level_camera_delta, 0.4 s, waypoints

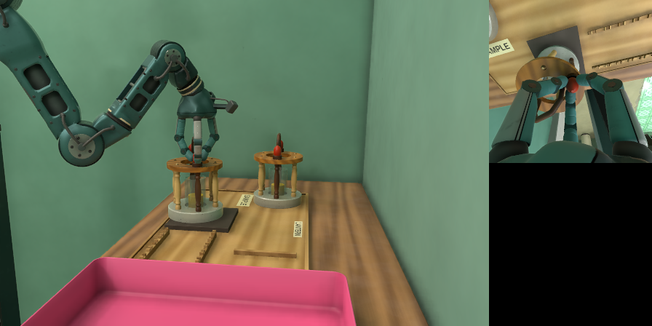R -111 203 1042, 1 100 -1, -79 0 -61, 16, tips 0 -14 152, 17 10 151, -14 8 151. Base. Camera 387, 0 21 98, 100 -1 0

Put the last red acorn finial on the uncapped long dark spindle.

R500502500501500501517t500488500i508504501m492504500 B499500500
